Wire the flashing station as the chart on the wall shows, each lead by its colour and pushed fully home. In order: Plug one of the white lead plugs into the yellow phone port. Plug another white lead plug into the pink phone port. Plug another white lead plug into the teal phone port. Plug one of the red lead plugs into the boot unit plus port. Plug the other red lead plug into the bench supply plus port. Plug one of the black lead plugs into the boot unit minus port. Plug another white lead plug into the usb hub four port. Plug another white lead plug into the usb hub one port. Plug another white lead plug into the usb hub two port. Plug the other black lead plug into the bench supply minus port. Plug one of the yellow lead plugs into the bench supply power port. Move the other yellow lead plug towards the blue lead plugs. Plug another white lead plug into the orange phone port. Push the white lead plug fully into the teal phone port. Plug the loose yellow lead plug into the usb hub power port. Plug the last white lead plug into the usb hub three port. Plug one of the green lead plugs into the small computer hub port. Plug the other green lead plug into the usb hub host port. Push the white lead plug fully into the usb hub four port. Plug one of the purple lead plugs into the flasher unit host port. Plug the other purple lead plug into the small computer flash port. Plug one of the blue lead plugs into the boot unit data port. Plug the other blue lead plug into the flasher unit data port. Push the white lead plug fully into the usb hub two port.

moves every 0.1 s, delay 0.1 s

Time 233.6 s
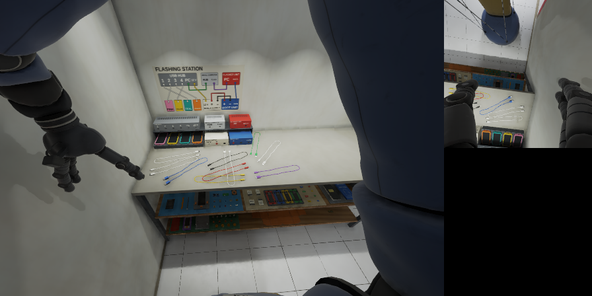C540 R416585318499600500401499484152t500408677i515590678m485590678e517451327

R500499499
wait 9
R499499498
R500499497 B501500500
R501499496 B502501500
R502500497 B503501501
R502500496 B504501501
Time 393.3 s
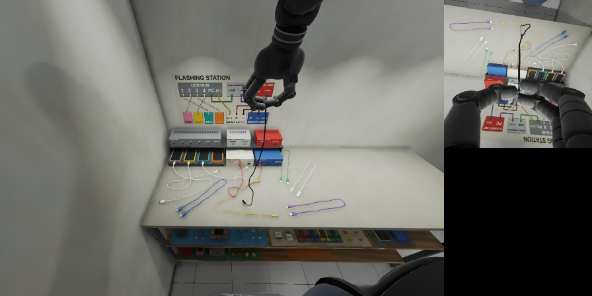C540 R533549359498594534400500493001t500488658i515512657m485511660e638456301

hold
hold
hold
hold
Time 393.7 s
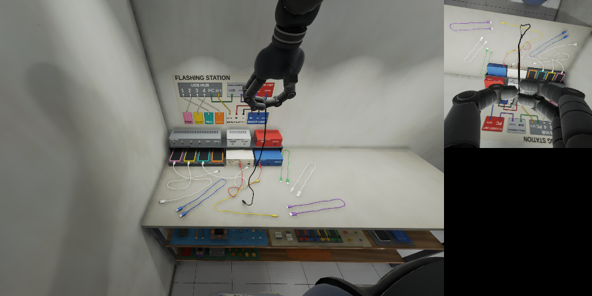C540 R533549359498594534400500493001t500488658i515512657m485511660e638456301

hold
hold
hold
hold
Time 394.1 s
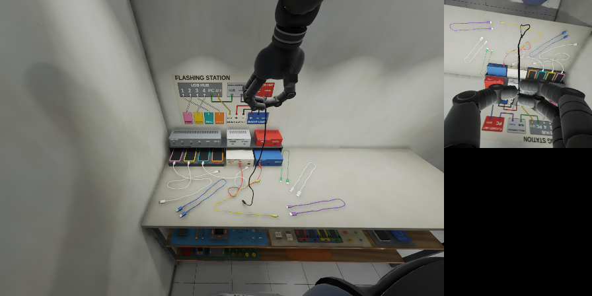C540 R533549359498594534400500493001t500488658i515512657m485511660e638456301

hold
hold
hold
hold
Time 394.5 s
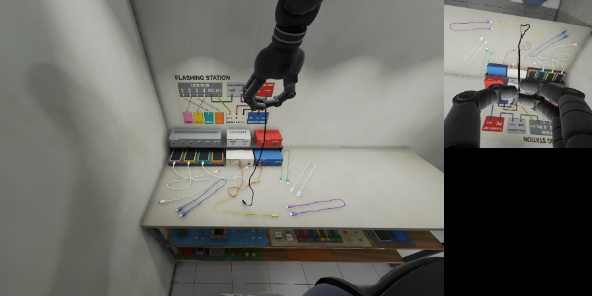C540 R533549359498594534400500493001t500488658i515512657m485511660e638456301

hold
hold
hold
hold
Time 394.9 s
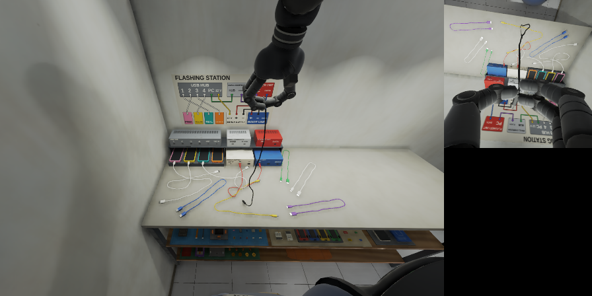C540 R533549359498594534400500493001t500488658i515512657m485511660e638456301

hold
hold
hold
hold
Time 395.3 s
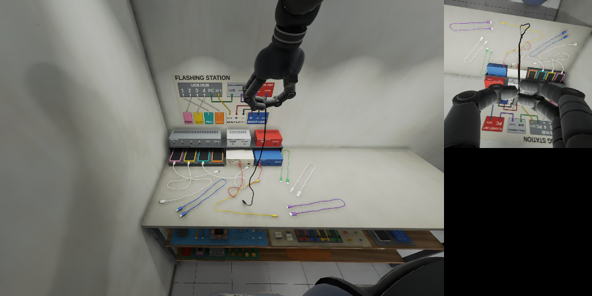C540 R533549359498594534400500493001t500488658i515512657m485511660e638456301

hold
hold
hold
hold
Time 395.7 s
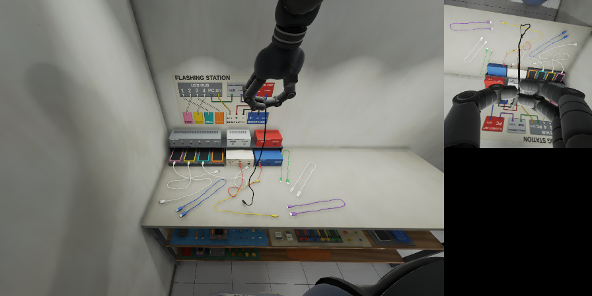C540 R533549359498594534400500493001t500488658i515512657m485511660e638456301

hold
hold
hold
hold
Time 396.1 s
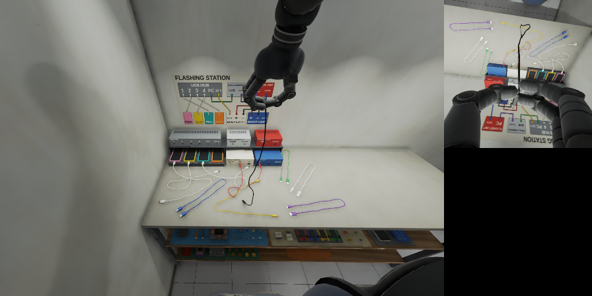C540 R533549359498594534400500493001t500488658i515512657m485511660e638456301

hold
hold
hold
hold
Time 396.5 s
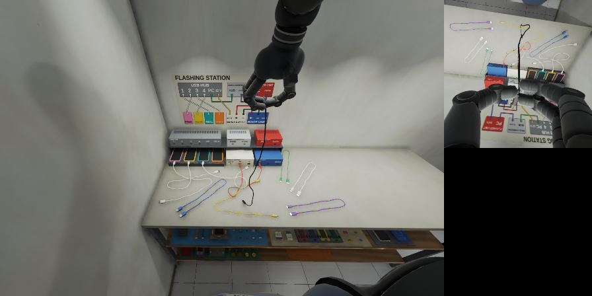C540 R533549359498594534400500493001t500488658i515512657m485511660e638456301

hold
hold
hold
hold
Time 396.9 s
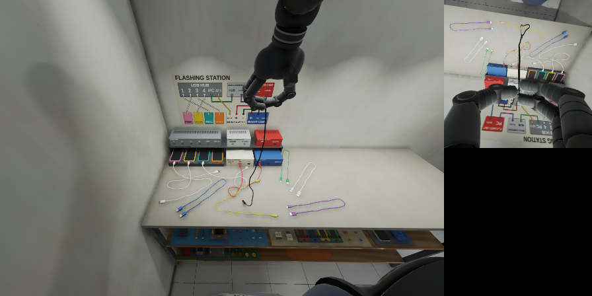C540 R533549359498594534400500493001t500488658i515512657m485511660e638456301

hold
hold
hold
hold
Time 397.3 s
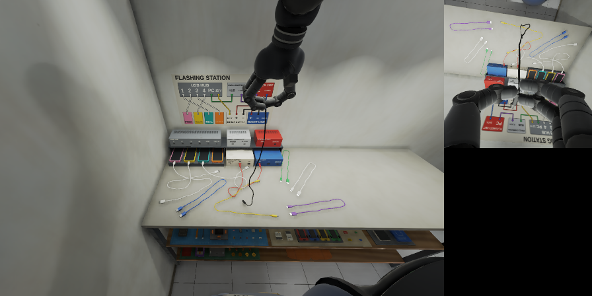C540 R533549359498594534400500493001t500488658i515512657m485511660e638456301

hold
hold
hold
hold
